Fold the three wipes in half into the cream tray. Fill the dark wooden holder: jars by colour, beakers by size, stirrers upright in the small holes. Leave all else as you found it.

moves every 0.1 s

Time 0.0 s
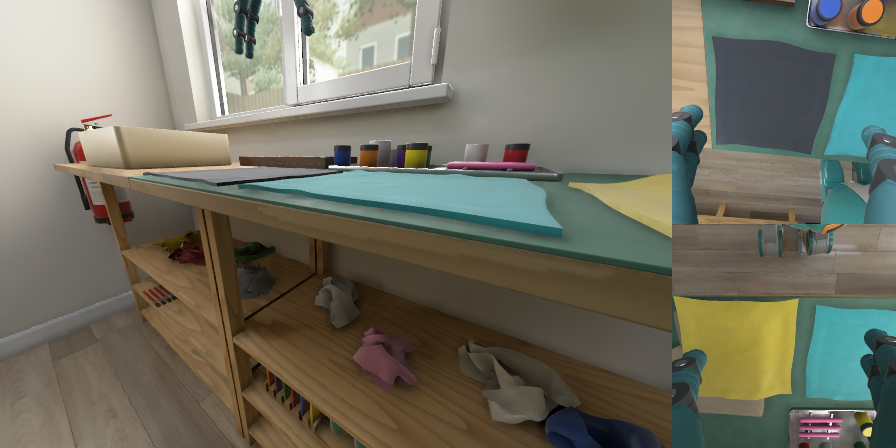C517 R540454265500600500415500553126t500425646i512574647m488574647e605415235 L473452366500600500586500449126t500575645i512426647m488426647e420427326 E531517

hold
R500498500 L500498500
R500493500e500502508 L500493499e500494499
R499487499e500501512 L500486499e499487498
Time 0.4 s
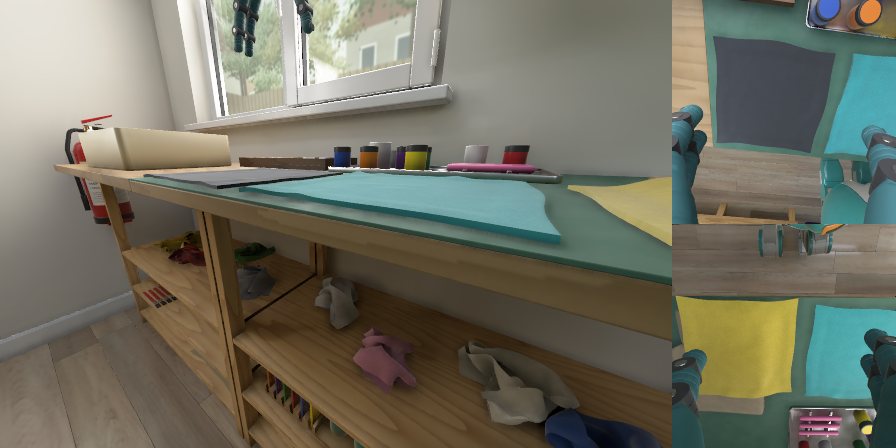C517 R539452265500600500415500553126t500425646i512574647m488574647e605416237 L473450365500600500586500449126t500575645i512426647m488426647e420427325 E531517

R499482499e499495511 L500481500e500481498
R500477499e498489508 L499476500501500500500e501479498
R500473500501500499500e496486506 L499471499e502476497
R499475500e496485504 L500474499e502477497
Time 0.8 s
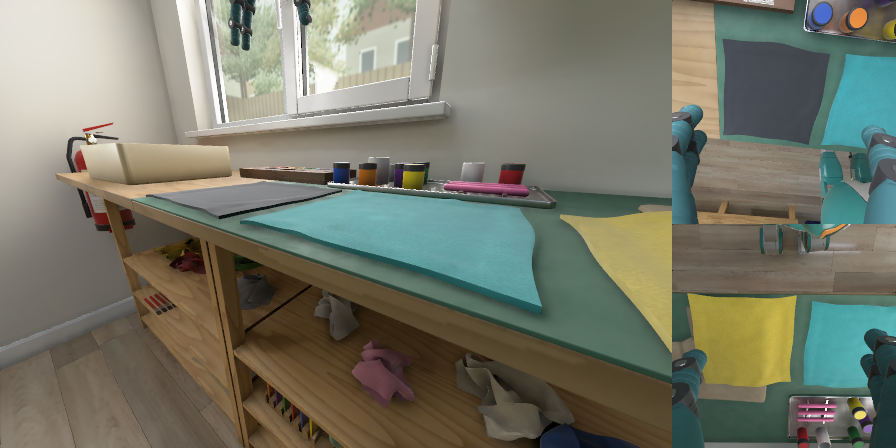C518 R536452264501600501414500551126t500425646i512574647m488574647e601423241 L468450364500600501587500450126t500575645i512426647m488426647e417429322 E531517

R499479499e498484501 L500478499e501479498
R500479499e498483499 L500479500500500499500e500480498
R500479500e498483499 L500478500e501479497
R500480500e498483498 L500479499e501480497
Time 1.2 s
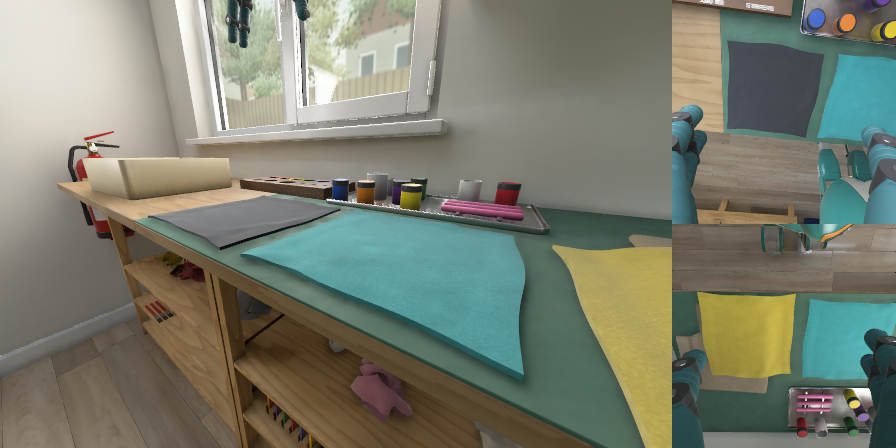C518 R538450261501600501415500553126t500425646i512574647m488574647e602423237 L471448361501600501586499449126t500575645i512426647m488426647e420427319 E531517

R499481499501500500500e498483497 L500481499e500481498
R499481499e498482496 L499481500501500500500e500480497
R499480499e497481495 L499479500e501479496
R500481500e497483495 L500480499e502481497
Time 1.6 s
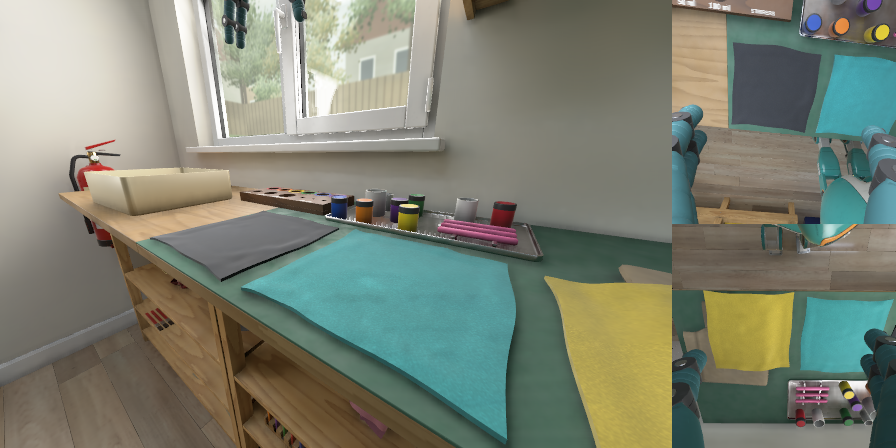C517 R538453260501600502415500553126t500425646i512574647m488574647e601426236 L471450361501600502586500449126t500575645i512426647m488426647e421429318 E531517

R500482500e497483494 L500482499e502481497
R500482500e496483493 L500482500e502481496
R500480500e495482492 L500480500e504479495
R500482500e495484491 L500482500e505480494
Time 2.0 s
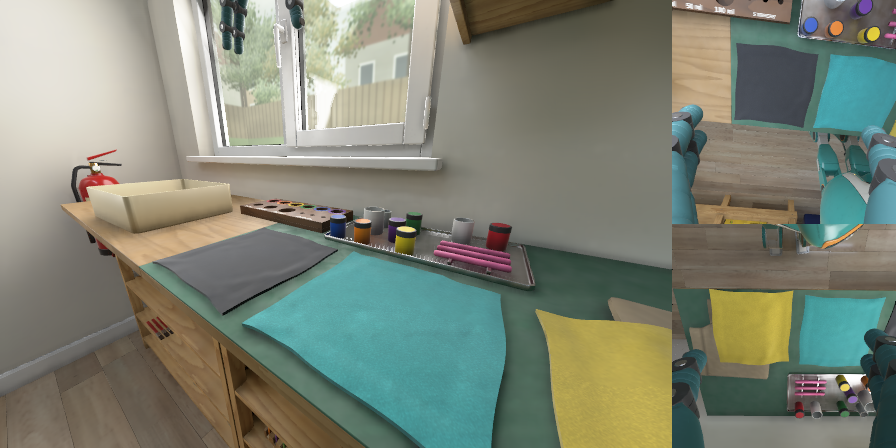C517 R537456261501600502415500552126t500425646i512574647m488574647e598431234 L469453362501600502586500449126t500575645i512426647m488426647e420432317 E531517

R501486501e495488491 L501488502e507484494
R502492503499500500500e495492490 L502495503499500501500e508485493
R502498504498500501500e497499495 L502502504498500501500
R502503503e501506501 L502506503
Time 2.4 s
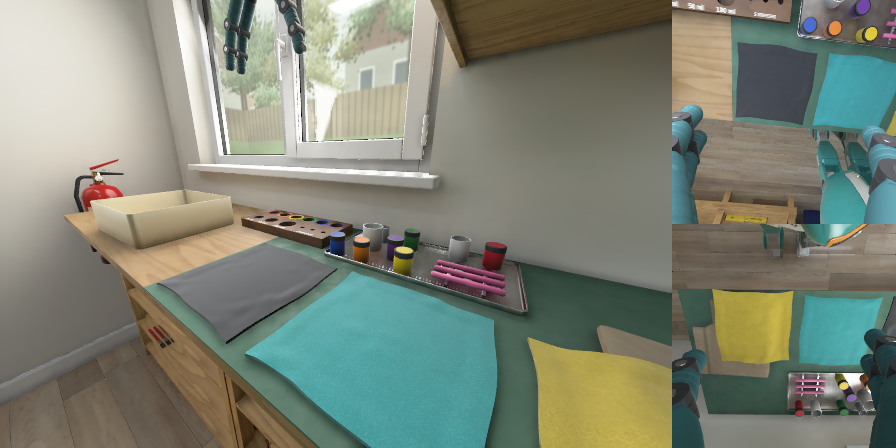C517 R538464261500600500414500552126t500425646i512574647m488574647e596437229 L469462361500600499587500450126t500575645i512426647m488426647e423436311 E531517

hold
L500496500
hold
hold
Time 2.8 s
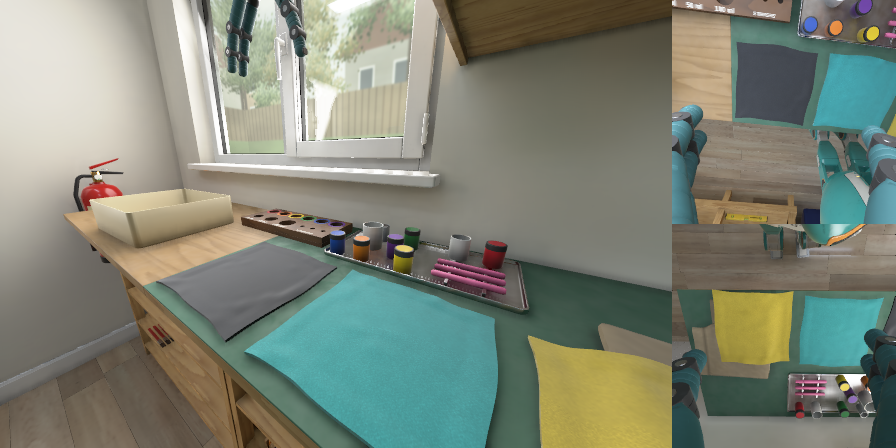C517 R537463259500600500415500553126t500425646i512574647m488574647e596438227 L470462360500600500586500449126t500575645i512426647m488426647e424436312 E531517

E491502
E467507
E435515
E402523
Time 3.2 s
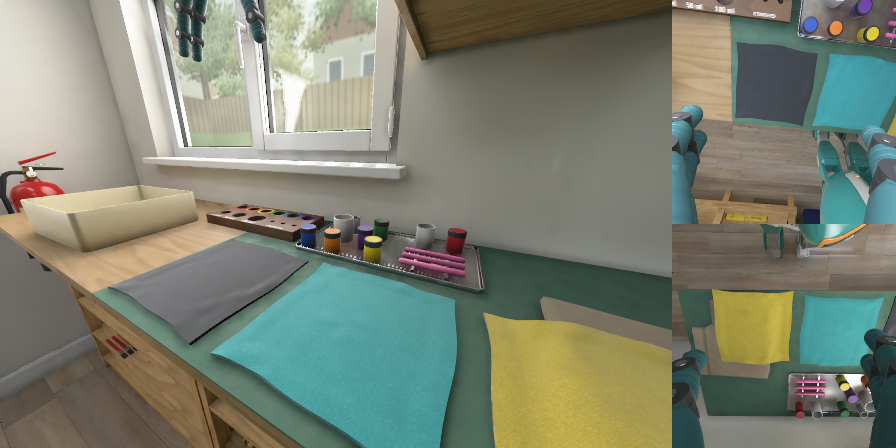C518 R533462265500600500409500542126t500425646i512574647m488574647e595437240 L454461357500600500592500460126t500575645i512426647m488426647e414435303 E522519

E377528
E364531
E366530
E383527
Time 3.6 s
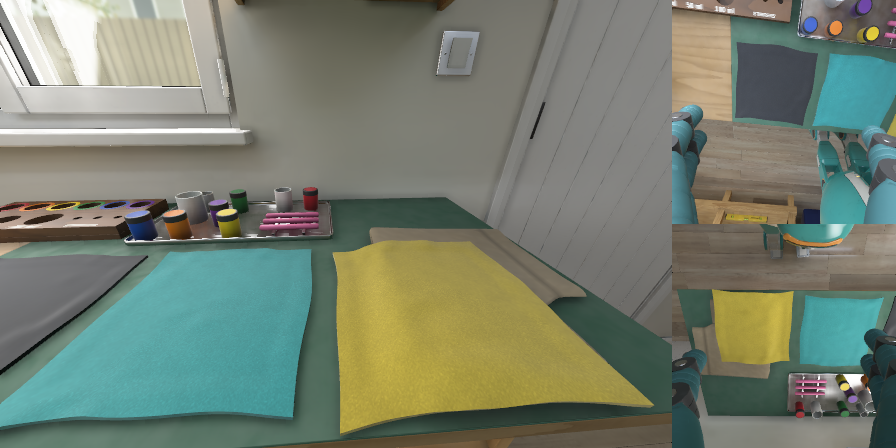C526 R508459275500600500401500488126t500425646i512574647m488574647e574433287 L393457313500600500599500513126t500575645i512426647m488426647e387431246 E489527

E412520
E448512
hold
hold
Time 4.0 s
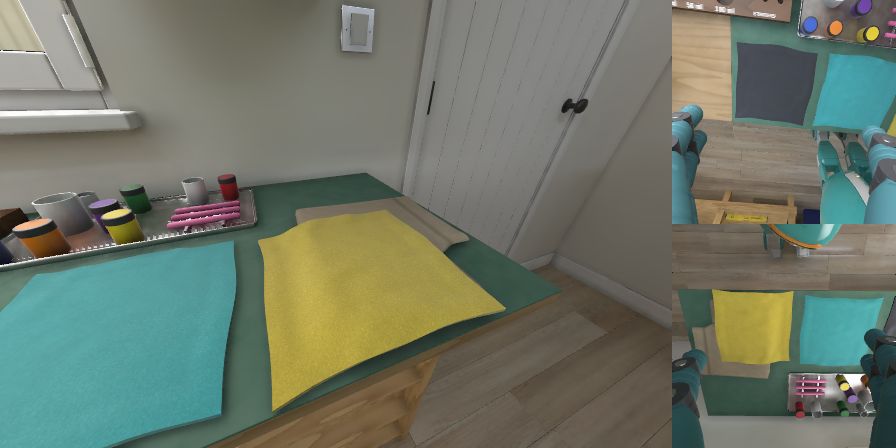C529 R494457279500600500409500460126t500425646i512574647m488574647e553431310 L373455281500600500591500542126t500575645i512426647m488426647e386429215 E475530

hold
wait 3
R500500500 E503500
E520502
E550505
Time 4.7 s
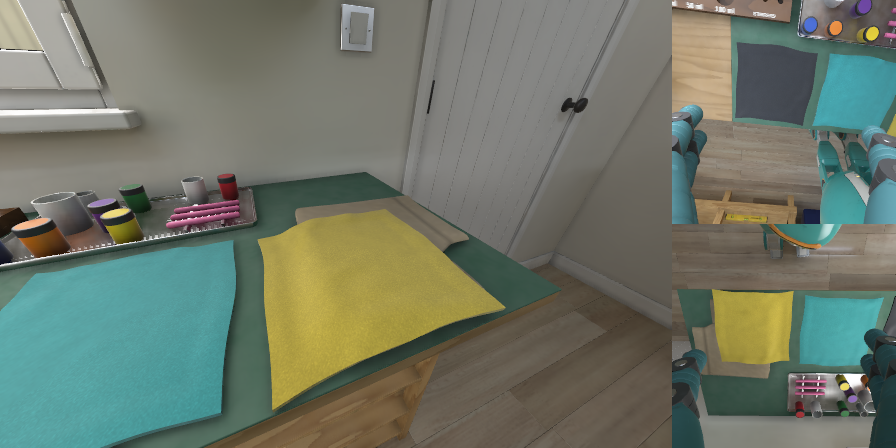C530 R494457279500600500409500459126t500425646i512574647m488574647e553431310 L373455281500600500591500542126t500575645i512426647m488426647e386429215 E476530

E584508
E612511
E627513
E627513
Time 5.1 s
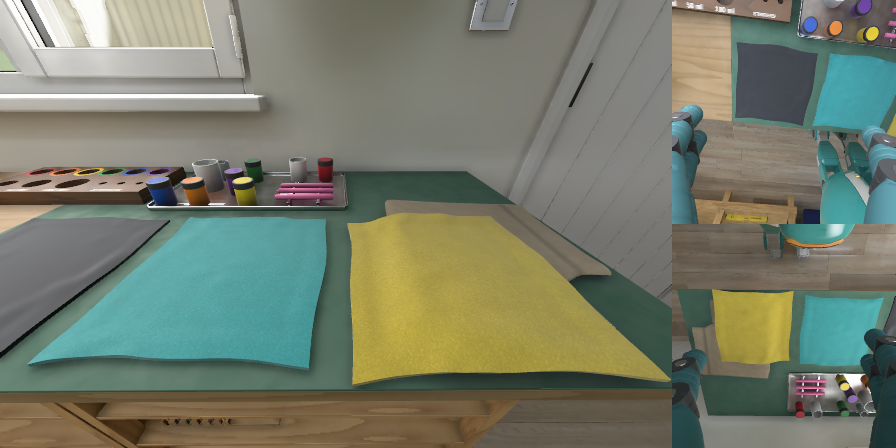C532 R512457276500600500400500494126t500425646i512574647m488574647e578431283 L399455319500600500600500507126t500575645i512426647m488426647e389429253 E500533

E612511
E582508
hold
hold
